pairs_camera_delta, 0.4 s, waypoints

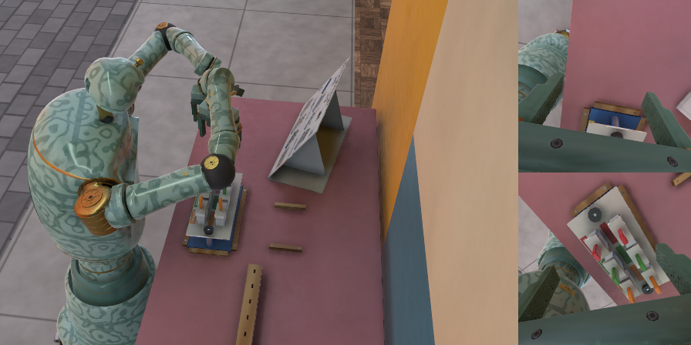R -118 -101 1754, -2 70 71, 88 35 -33, 110. L -161 -179 1947, -2 70 71, 99 10 -8, 90. Base. Camera 2244, 1 -71 -71

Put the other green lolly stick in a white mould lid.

done
